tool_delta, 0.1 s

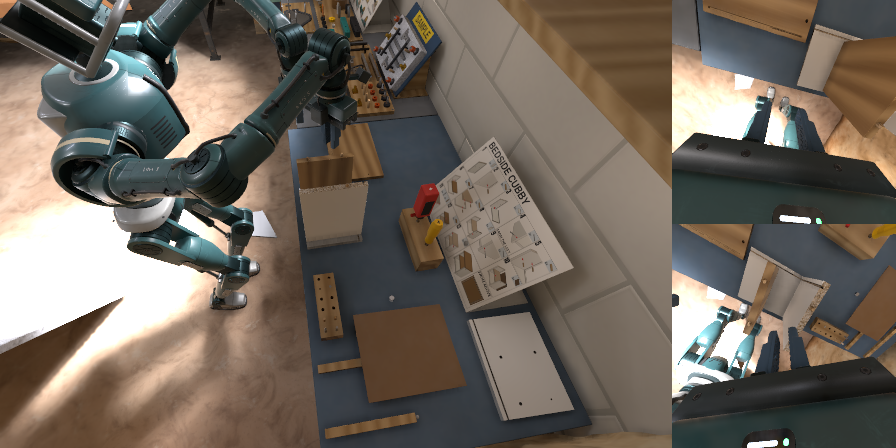R -8 515 557, 1 100 -1, 75 -2 -66, 14. L -103 600 758, -1 100 0, 18 1 -98, 34. Base. Camera 1712, 1 85 53, 100 -1 0

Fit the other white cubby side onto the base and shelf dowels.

R500500500500500500500 L500500500 B528473501
